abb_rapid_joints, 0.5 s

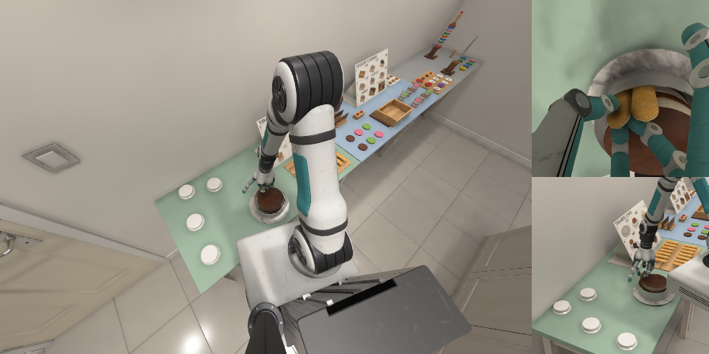R joints -2 29 130 19 22 144, 440 44 98, -2 12 -99, -94 -35 -2, 14, tips 0 -17 147, 89 -29 145, 8 12 146, -8 11 147, -89 -29 145. Torso joints 756. Base. Camera 8 165 888, 51 -17 -84, -31 -95 0
MoveAbsJ [-1.9,29.0,130.4,18.9,22.5,144.0], vmax, fine, tool0;
g_MoveTo 13.6;
Set_thumb [0.0,-16.5,147.0];
Set_index [89.4,-28.7,144.8];
Set_middle [8.0,11.9,146.4];
Set_ring [-8.3,10.8,147.3];
Set_little [-88.9,-28.9,145.4];
Set_torso [755.5];
Set_base [0.0,0.0,0.0];

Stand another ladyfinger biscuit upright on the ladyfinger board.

g_MoveTo 25.4;
Set_thumb [0.0,-21.5,146.0];
Set_index [111.2,-36.2,130.1];
Set_middle [11.7,16.6,146.5];
Set_ring [-12.9,17.5,146.3];
Set_little [-110.6,-35.7,130.7];
Set_base [0.0,0.1,0.0];
